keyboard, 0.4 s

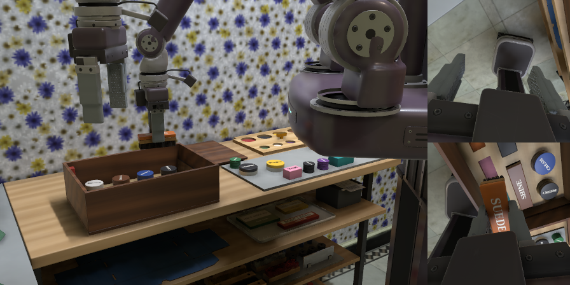R -143 293 1022, 0 100 1, -31 -1 95, 29. L -170 145 668, 0 100 0, 14 0 99, 94. Camera 484, 0 29 96, 100 1 0

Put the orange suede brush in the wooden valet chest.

R> a74 f43 s56 q10 x14 L> s1
